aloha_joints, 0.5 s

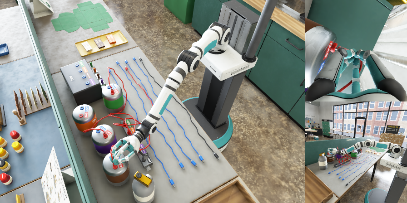R joints -24 80 46 1 -37 27, 933 392 231, 92 40 1, 18 -43 88, 10, tips 0 -11 147, 4 0 144, 9 10 148, -10 12 148, -14 0 146. Torso joints 747. Base. Camera 1008 910 1285, -30 -56 -78, -88 47 0
[-0.423, 1.396, 0.806, 0.017, -0.641, 0.475, 0.06, 0.000, -0.011, 0.147, 0.004, 0.000, 0.144, 0.009, 0.010, 0.148, -0.010, 0.012, 0.148, -0.014, 0.000, 0.146, 0.747, 0.000, 0.000, 0.000]

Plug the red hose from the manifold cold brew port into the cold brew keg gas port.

[-0.424, 1.405, 0.795, 0.018, -0.627, 0.474, 0.00, 0.000, -0.006, 0.144, 0.003, -0.002, 0.144, 0.003, 0.004, 0.143, -0.004, 0.005, 0.143, -0.009, -0.003, 0.144, 0.747, 0.000, 0.000, 0.000]
